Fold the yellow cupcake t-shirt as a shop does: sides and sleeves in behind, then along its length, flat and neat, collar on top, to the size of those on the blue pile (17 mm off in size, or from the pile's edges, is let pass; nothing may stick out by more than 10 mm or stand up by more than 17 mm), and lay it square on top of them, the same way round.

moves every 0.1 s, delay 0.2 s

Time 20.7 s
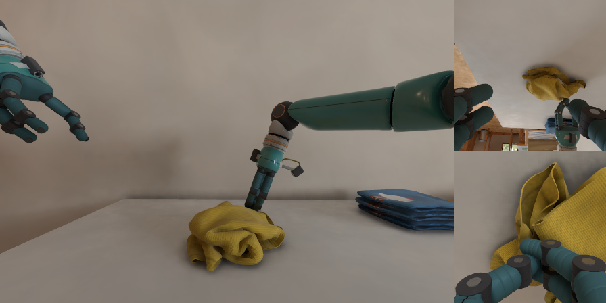C500 R515534363465594500485495401000t500506642i512498643m488499644e579484302 L427493329563578498502500600070t500545646i512458647m488458647e371453258 E500500

hold
R500500499
R500500498
hold
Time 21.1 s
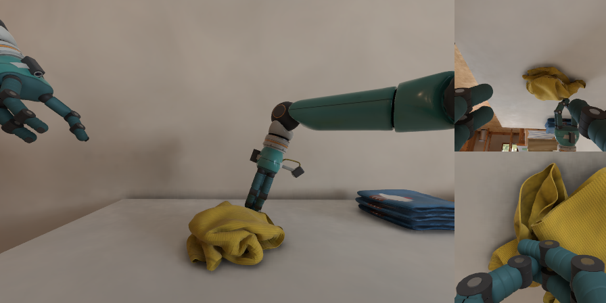C500 R515534362465594500486495401000t500506642i512497643m488498644e580484301 L427493329563578498502500600070t500545646i512458647m488458647e371453258 E500500

R500500499
R500500498
hold
hold
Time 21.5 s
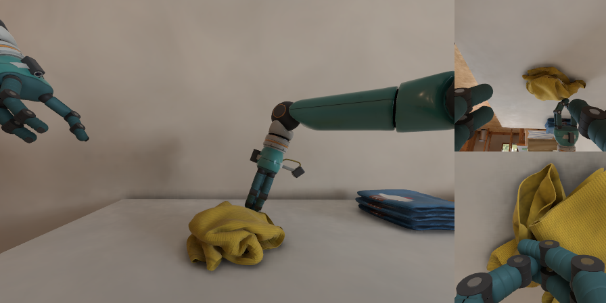C500 R515534362465594500485495401000t500506641i512497643m488498644e580484301 L427493329563578498502500600070t500545646i512458647m488458647e371453258 E500500

R500500499t500520485
hold
hold
hold
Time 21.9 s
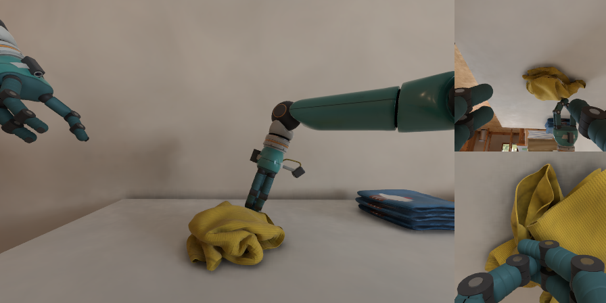C500 R515534361465594500486495401000t500507641i512497643m488498644e581484301 L427493329563578498502500600070t500545646i512458647m488458647e371453258 E500500

Rt500519486
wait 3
Rm500484490
R501499500
R502495500
R503491500
R503488500
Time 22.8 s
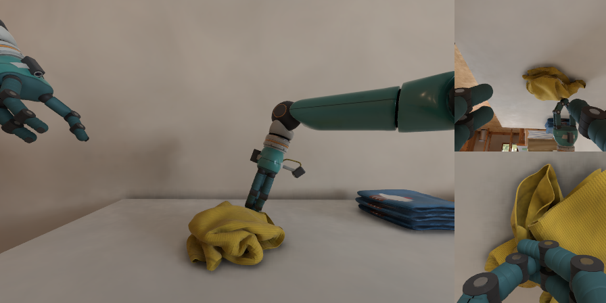C500 R515534361465594500485495401000t500508641i512497643m488497644e581484301 L427493329563578498502500600070t500545646i512458647m488458647e371453258 E500500

R503487500
R504487500
R504487500
R504489500
